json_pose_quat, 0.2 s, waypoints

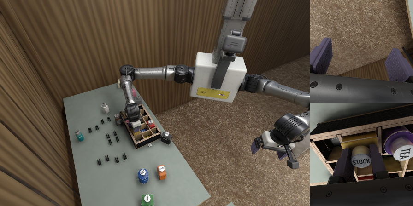R 403 -469 98, 0 -1 -100, -75 -66 1, 30. L 552 192 334, 0 0 -100, 0 -100 0, 94. Camera 1001 -194 961, -70 -16 -70, -23 97 0
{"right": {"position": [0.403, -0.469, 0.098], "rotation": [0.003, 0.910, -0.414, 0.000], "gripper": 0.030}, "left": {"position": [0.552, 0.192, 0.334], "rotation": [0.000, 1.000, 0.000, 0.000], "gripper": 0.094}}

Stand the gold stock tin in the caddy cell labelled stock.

{"right": {"position": [0.403, -0.469, 0.094], "rotation": [0.003, 0.910, -0.414, 0.001], "gripper": 0.045}, "left": {"position": [0.552, 0.191, 0.334]}}
